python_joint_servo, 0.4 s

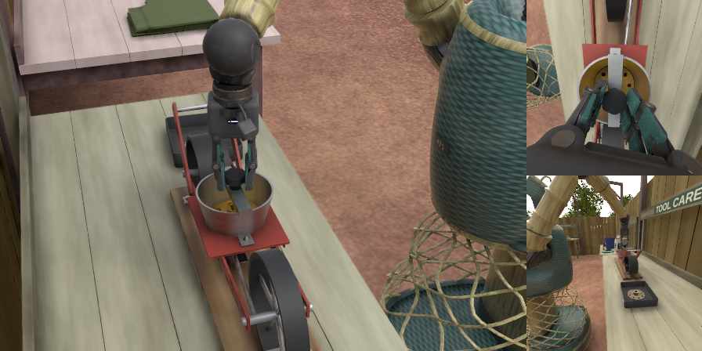R joints 145 0 44 95 -27 -61 155, 671 144 222, 0 0 -100, 98 -21 0, 34. Torso joints 438. Camera 857 1092 861, -20 -81 -55, -97 24 0
arm.servo_j([2.526, -0.005, 0.774, 1.650, -0.474, -1.068, 2.704])
arm.gripper.move(0.034)
torso.move(0.438)

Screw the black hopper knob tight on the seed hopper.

arm.servo_j([2.511, 0.008, 0.794, 1.650, -0.502, -1.076, 2.606])
arm.gripper.move(0.046)
